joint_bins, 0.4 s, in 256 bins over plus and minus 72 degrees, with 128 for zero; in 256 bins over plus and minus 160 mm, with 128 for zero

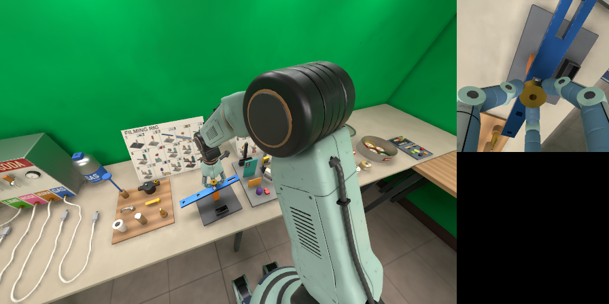R joints -15 22 108 -3 43 -160, 434 123 934, -1 0 -100, -100 4 1, 25, tips 0 -20 146, 18 10 146, -18 10 146. Torso joints 269. Base. Head -19 46. Camera 49 184 1520, 66 -23 -72, -32 -95 0

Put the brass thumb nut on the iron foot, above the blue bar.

128 129 131 128 124 128 18 128 128 128 128 128 128 128 128 128 128 128 128 128 128 128
